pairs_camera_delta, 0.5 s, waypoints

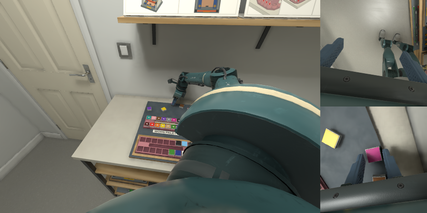R 99 -33 866, -26 67 70, 32 -62 72, 35. L -466 281 32, 0 75 66, 62 -52 59, 110. Base. Head -52 41. Camera 589, 0 -75 -66

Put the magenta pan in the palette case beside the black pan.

R: position x=+0 y=+7 z=+6 rotation rx=+0.1 ry=+0.2 rz=-0.2 | L: position x=+0 y=+0 z=+0 | base forward=+0 left=+0 turn_left=+0.0
